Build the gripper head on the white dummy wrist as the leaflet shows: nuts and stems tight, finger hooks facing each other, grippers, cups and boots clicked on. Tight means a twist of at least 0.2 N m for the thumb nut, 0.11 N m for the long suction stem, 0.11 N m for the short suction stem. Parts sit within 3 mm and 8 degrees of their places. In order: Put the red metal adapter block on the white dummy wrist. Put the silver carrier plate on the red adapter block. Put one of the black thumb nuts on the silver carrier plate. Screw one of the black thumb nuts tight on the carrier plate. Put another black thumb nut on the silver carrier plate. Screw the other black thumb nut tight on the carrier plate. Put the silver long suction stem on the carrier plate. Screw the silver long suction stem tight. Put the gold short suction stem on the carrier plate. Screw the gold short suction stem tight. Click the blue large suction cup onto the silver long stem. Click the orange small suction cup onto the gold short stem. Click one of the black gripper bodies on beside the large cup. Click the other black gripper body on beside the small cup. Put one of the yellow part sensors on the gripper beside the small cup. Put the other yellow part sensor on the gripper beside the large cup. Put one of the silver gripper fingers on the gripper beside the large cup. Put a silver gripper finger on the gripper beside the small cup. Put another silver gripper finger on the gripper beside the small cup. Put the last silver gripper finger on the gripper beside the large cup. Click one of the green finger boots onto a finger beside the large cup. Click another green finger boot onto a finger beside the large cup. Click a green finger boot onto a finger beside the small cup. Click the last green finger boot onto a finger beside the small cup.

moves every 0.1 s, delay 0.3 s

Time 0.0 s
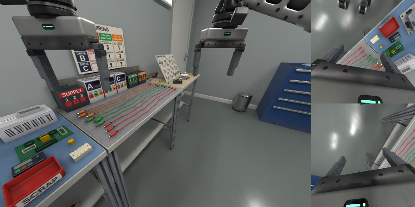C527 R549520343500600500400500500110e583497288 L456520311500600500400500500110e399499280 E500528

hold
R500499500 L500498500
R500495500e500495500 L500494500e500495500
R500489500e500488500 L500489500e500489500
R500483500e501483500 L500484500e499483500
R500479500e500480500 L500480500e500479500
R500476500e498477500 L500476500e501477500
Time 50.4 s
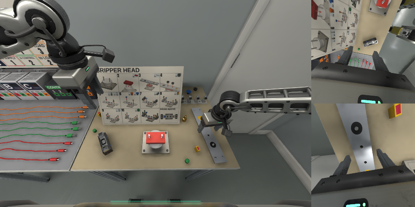C548 R566624314500600500401500489078e615530278 L449565314500600500500500400059e386526284 E500549

R500500500500500500460
R500500500500500500460
R500500500500500500460
R500500500500500501490
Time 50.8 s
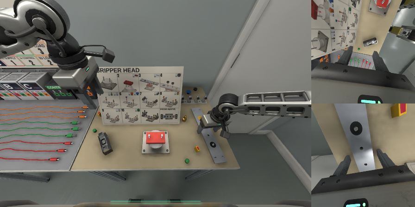C548 R566626314500600500401500489077e615533278 L449565314500600500500500400059e386525284 E500549

R500500500500500501490
R500500500500500500490
hold
hold
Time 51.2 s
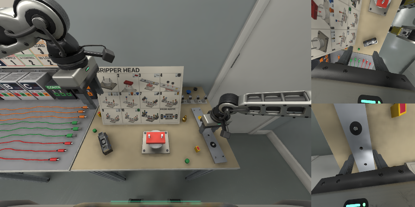C548 R566626314500600500401500489056e615533278 L449565314500600500500500400059e386525284 E500549

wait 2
R497487499500501501500
R493474498500503501500
R487467498500509500500
R482467497500515499500
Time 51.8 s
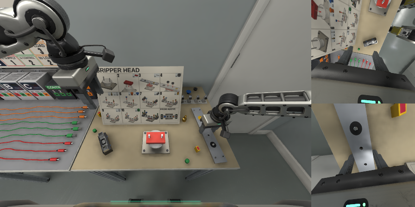C548 R566626314501600500401501489056e615533278 L449565314500600500500500400059e386525284 E500549

R479470497500517500500
R480475496500518500500
R481478496500518500500
R480480496501517500500
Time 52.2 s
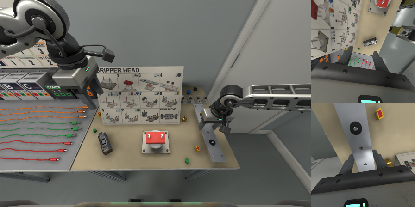C548 R561614313500600500400500503056e616529277 L449565314500600500500500400059e386525284 E500549

R480482496500517500500e491491511
R480484496500517500500e489490512
R479487496500518500500
R479489495500518500500
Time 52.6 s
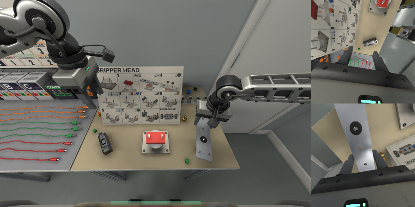C548 R552604311501600500405500530056e613526281 L449565314500600500500500400059e386525284 E500549

R478491495500517500500
R477493495500517500500
R477495495500517500500
R477496496500518501500
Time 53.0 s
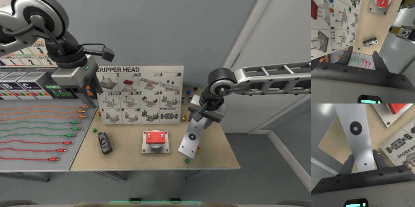C548 R543598309501600500416501554056e608523286 L449564314500600500500500400059e386525284 E500549

R477498495500518501500
R477499495500517500500
R476499495500517500500
R476499495500518500500
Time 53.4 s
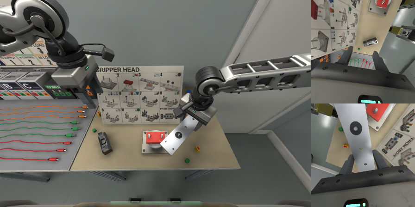C548 R533596308501600500434501575056e601522293 L449564314500600500500500400059e386525284 E500549

R475498495500518500500
R474498495500517500500
R472499494500517500500
R471499494500517500500
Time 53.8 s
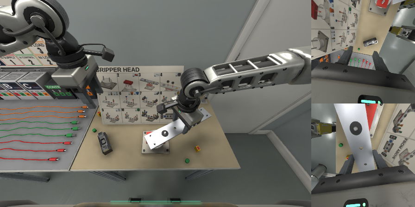C548 R523596305501600499456501590056e592523299 L449564314500600500500500400059e386525284 E500549

R469500493500517500500
R470502493501516500500e469501510
R475506494501511500500e473502507
R482509496500506501500e481506505
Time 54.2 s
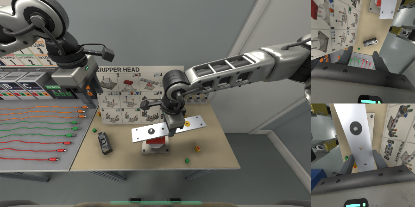C548 R511596303501600499481501598056e580524305 L449564314500600500500500400059e386525284 E500549

R491507498e491505502
hold
hold
hold
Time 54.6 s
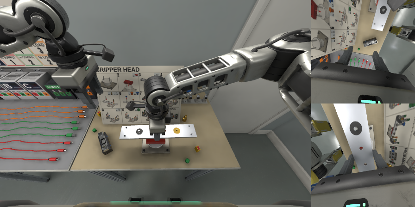C548 R500599301501600499499501600056e569526308 L449564314500600500500500400059e386525284 E500549

hold
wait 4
R498502500500500499500
R495505500
R496506500
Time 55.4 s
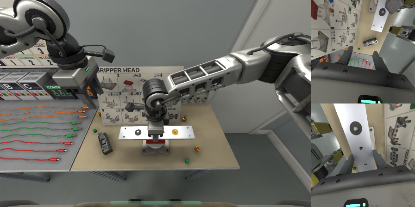C548 R499601301500600499499501600056e568527308 L449565314500600500500500400059e386525284 E500549

R499506500
R500505500
R500504500
R500502500
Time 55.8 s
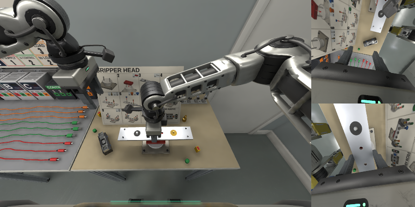C548 R498603301501600499499501600056e567528309 L449565314500600500500500400059e386525284 E500549

R500502500
R500502500
hold
R500500500
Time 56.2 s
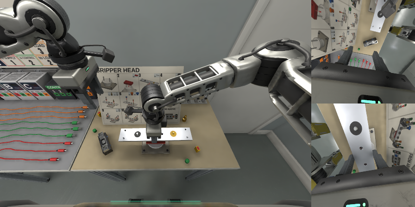C548 R498605301501600499499501600056e566530309 L449565314500600500500500400059e386525284 E500549

hold
hold
hold
R500505499
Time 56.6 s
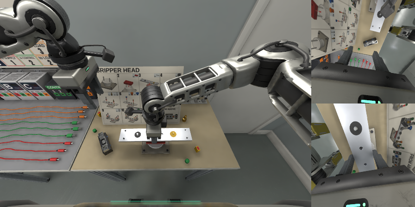C548 R498606301501600499499501600056e566530309 L449565314500600500500500400059e386525284 E500549

R500510499
R500510500
R500506500
hold
hold
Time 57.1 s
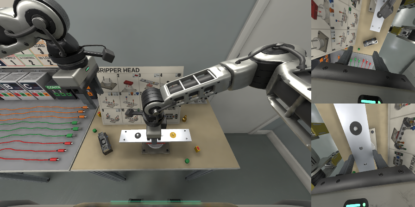C548 R498609301501600499499501600056e566532309 L449565314500600500500500400059e386525284 E500549

R500501500500501500514
R500501500500501500510
hold
hold
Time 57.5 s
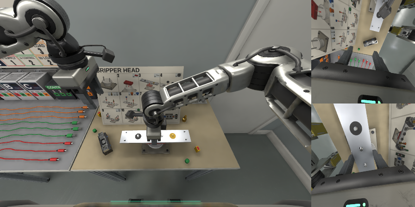C548 R498610301501600499499501600056e566533309 L449565314500600500500500400059e386525284 E500549

hold
hold
R500490500
R502480501500499500500
R513478508500498499500
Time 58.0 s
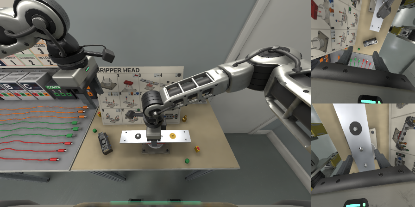C548 R498611301501600499500501600066e565533309 L449565314500600500500500400059e386525284 E500549

R526483515500496499500
R538490521500493498500
R544495524500491497500
R546498526500490497500
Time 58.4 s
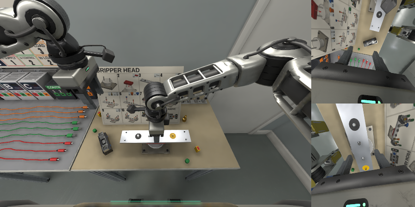C548 R502603303501600500498500600066e569529308 L449565314500600500500500400059e386525284 E500549

R546500527501489496500
R546501527501488496500
R546500527501487496481e526493485
R547499527502487496500e524492485
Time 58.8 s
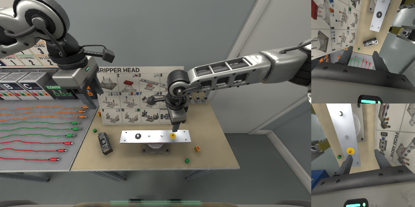C548 R521601314505600500484501599066e584526303 L449565314500600500500500400059e386525284 E500549

R546500527502486495500
R546500527502486495500
R546500527502485496500
R546500527502485496500
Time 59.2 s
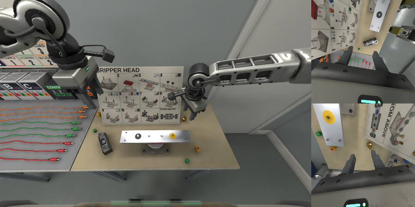C548 R541601325511599504466500594047e596523296 L449565314500600500500500400059e386525284 E500549

R546500527503485496500
R546500528503485496500
R545502528503486496500
R545505527503486496500
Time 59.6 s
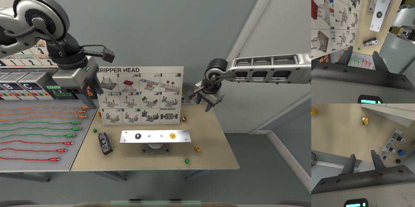C548 R561601337515598509446500584047e605523290 L449565314500600500500500400059e386525284 E500549

R545508527503486497500e507501492
R544510527504486497500e505504495
R543511527504487497500e504508496
R543514526503488497500e501510499
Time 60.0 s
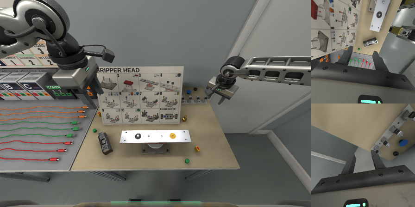C548 R581603349517597517429500570047e610524284 L449565314500600500500500400059e386525284 E500549

R543515526503489498500
R540515525503489498500
R537514523503491499500
R529512519503493499500
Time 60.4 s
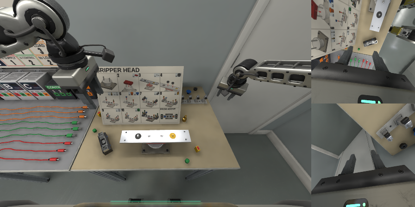C548 R600608360517595525417501556047e611527283 L449564314500600500500500400059e386525284 E500549

R521509514502495499500
R510505507
hold
hold
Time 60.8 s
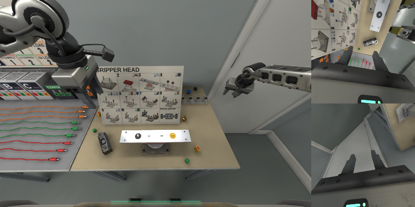C548 R615613369516594530411500545047e609533285 L449564314500600500500500400059e386525284 E500549

R500500500
hold
B500500505
B500500518
R499497501 L499497500 B500500535
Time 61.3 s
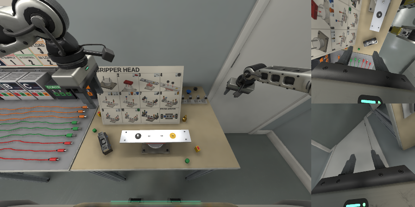C548 R617614370516594531410500544047e608535286 L449564314500600500500500400059e386525284 E500549

R498497501 B500500550
R498498501 B500500559
B500500561
R499500500 B500500556
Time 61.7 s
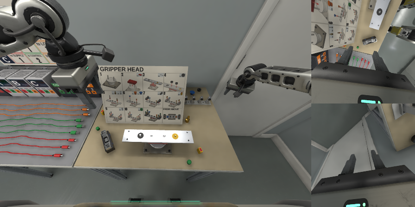C548 R617614370515594531410500544047e608535286 L449564314500600500500500400059e386525284 E500549

B500500543
R501500499 B500500526
hold
R503503499 L501503500
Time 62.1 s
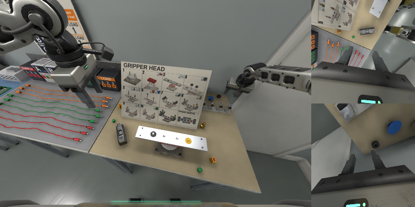C548 R617613370516594531410500544047e608534286 L449563314500600500500500400059e386525284 E500549

L501503500
hold
R499500500
hold
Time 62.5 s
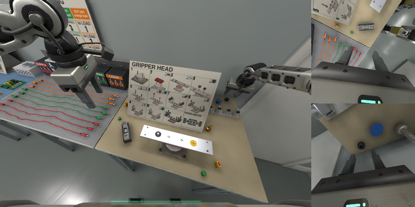C548 R617614370516594531410500544047e608535286 L449564314500600500500500400059e386525284 E500549

hold
R500511500
R499522500
R499525500
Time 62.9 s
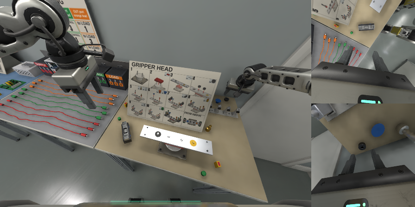C548 R617614370516594531410500544047e608535286 L449564314500600500500500400059e386525284 E500549

R499519500
R500510500
hold
hold
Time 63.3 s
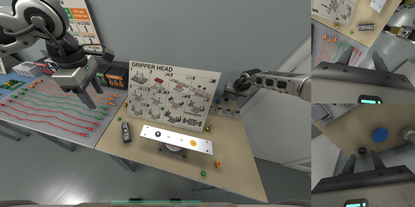C548 R617622370515594531410500544047e606539288 L449564314500600500500500400059e386525284 E500549

R499500500500500500460
R500500500500500500460
R500500500500500500460
hold
hold
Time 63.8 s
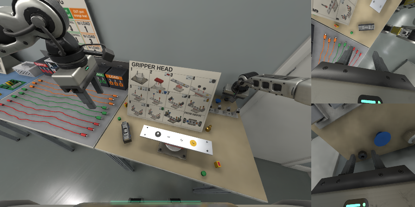C548 R617624370516594531410500544047e605540288 L449564314500600500500500400059e386525284 E500549

R500500500500499500460
R500500500500499500490
R500500500500500500490
R500500500500501500490
hold
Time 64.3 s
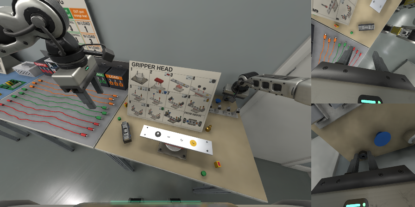C548 R617624370515594531410500544025e605540288 L449564314500600500500500400059e386525284 E500549

hold
hold
hold
hold
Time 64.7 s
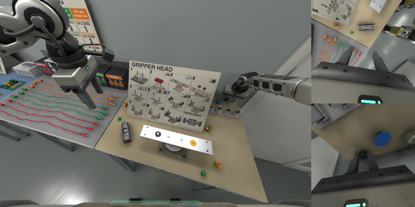C548 R617624370516594531410500544025e605540288 L449564314500600500500500400059e386525284 E500549

hold
R500498500
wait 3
R497486498
R493472495
R486462490
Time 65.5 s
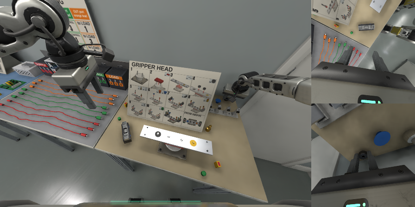C548 R617624370516594531410500544025e605540288 L449564314500600500500500400059e386525284 E500549

R479459485
R474457482
R472458481
R472459481
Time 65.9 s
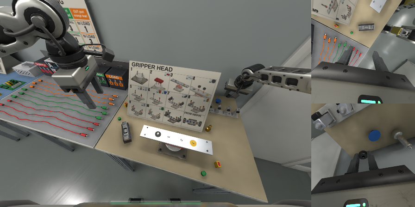C548 R612611367516594531410500544025e610533284 L449564314500600500500500400059e386525284 E500549

R472459481e507480487
R471459480
R470461479499501501500
R471465474499504501500
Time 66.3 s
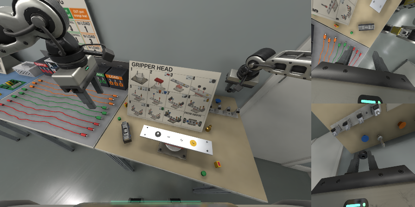C548 R600593359516594532410500544025e616524277 L449564314500600500500500400059e386525284 E500549

R471470468499507500500
R472478462499509500500
R473487457499511500500
R471494456499512500500
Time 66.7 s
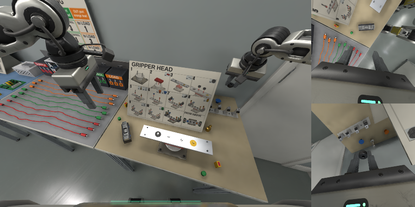C548 R588577349516594531412500548025e618518272 L449564314500600500500500400059e386525284 E500549

R468498458499512500500
R461500466499513500500e487488518
R454501475500513500500e477483530
R449503484499513500500e467483539
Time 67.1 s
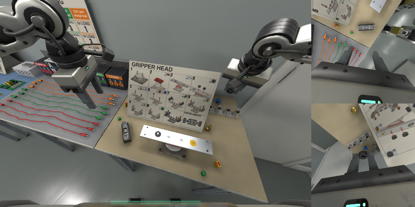C548 R575571331521594528421500561025e619515269 L449564314500600500500500400059e386525284 E500549

R448505488499513501500
R449509488500514501500
R452515484500513500500
R455519480500513500500
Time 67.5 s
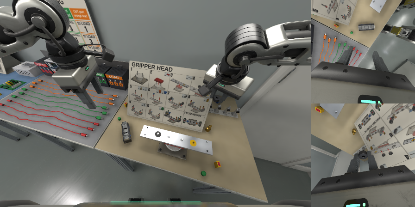C548 R555572321527594523434501575025e610509281 L449564314500600500500500400059e386525284 E500549

R458523477500512501500
R460525476500511501500e455509523
R462527474500511501500e454510519
R464528475500510500500e455515516
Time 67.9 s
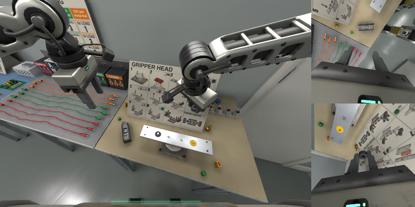C548 R535579314531594517450501587025e590508297 L449564314500600500500500400059e386525284 E500549

R468527478500508500500
R476524484500505501500
R485520490500503501500
R494512495
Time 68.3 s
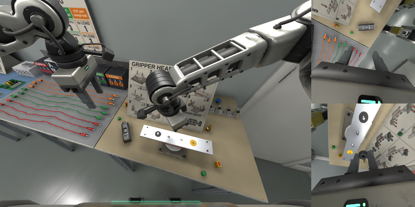C548 R518591303533594512464501593025e570513306 L449564314500600500500500400059e386525284 E500549

hold
hold
hold
hold
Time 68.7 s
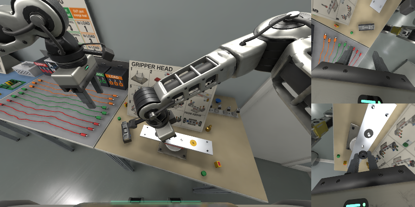C548 R513598299533594511468500595025e560519309 L449564314500600500500500400059e386525284 E500549

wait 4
R501506501
R501511502
R501511501
R500508501
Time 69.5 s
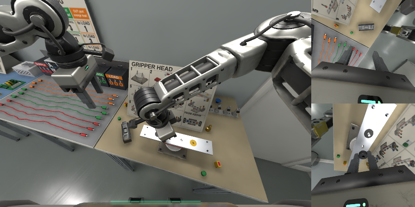C548 R513597299533594511468500595025e560519309 L449564314500600500500500400059e386525284 E500549

R500506500
R500505500
R500503500
R500502500
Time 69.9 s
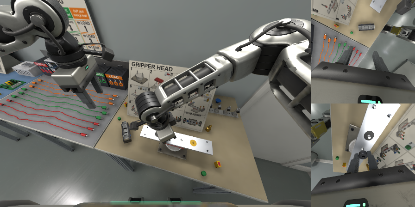C548 R513602300533594511468500595025e560522309 L449564314500600500500500400059e386525284 E500549

hold
R500501500
hold
hold
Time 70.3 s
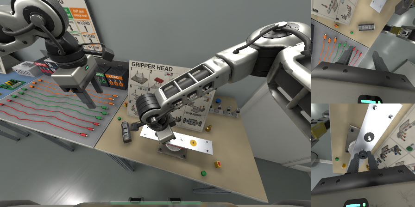C548 R513603300533594511468500595025e560523309 L449564314500600500500500400059e386525284 E500549

R500502500
R500504500500500500515
R500504500500500500512
R500502500499500502500
R500501500497500510500
R500502500494500518500
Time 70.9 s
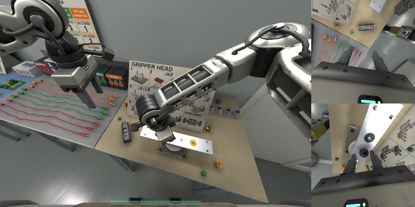C548 R513604300533594511468500595040e559523309 L449564314500600500500500400059e386525284 E500549

R500503500493500521500
R500503500493500520500
R499501500496500513500
hold
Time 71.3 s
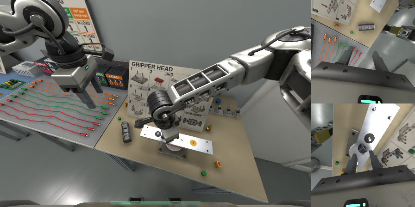C548 R513605300516599505468500595037e568525308 L449564314500600500500500400059e386525284 E500549

R499500500
hold
hold
R501500500499480500500
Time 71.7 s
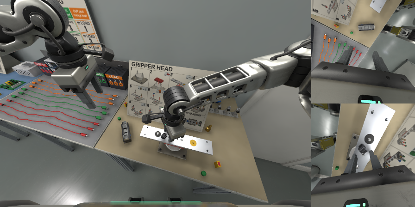C548 R513605300500600501468500595037e581527305 L449564314500600500500500400059e386525284 E500549

R500500500499460500500
R500500500500453500500e498493501
R500500500500452500500
R500500500500452500500
